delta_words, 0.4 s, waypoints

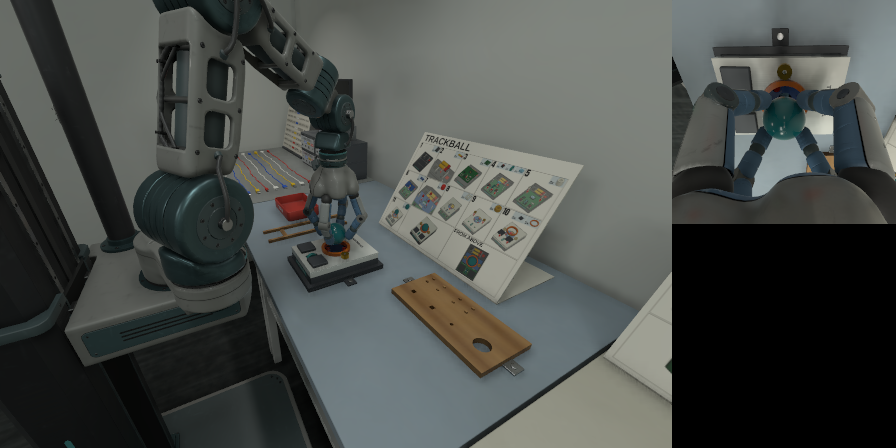R -10 330 628, 0 100 0, 94 0 -33, 48, tips 0 -33 157, 33 0 157, 0 34 157, -33 0 158. Base. Camera 1224, -1 45 90, 100 2 0

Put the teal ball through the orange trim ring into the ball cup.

R right 1 down 20 away 1 close 15t500506498i491500497m500492497r511500496 B500500500
